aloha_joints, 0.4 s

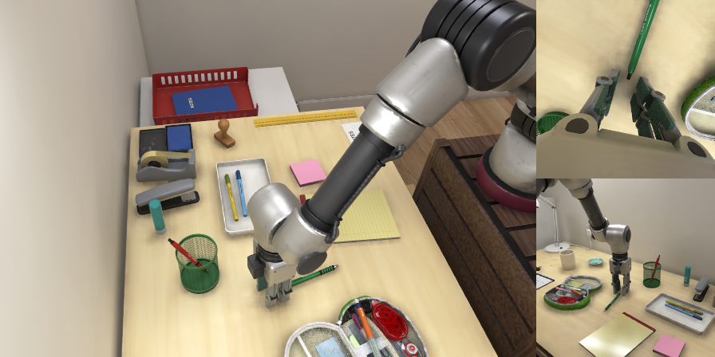R joints -18 49 98 0 34 3, 837 36 19, -1 0 -100, -25 97 0, 31. Camera 954 491 833, -15 -68 -72, -98 18 3
[-0.317, 0.854, 1.707, -0.001, 0.591, 0.061, 0.27]

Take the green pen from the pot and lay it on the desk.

[-0.320, 0.805, 1.818, 0.000, 0.531, 0.062, 0.28]
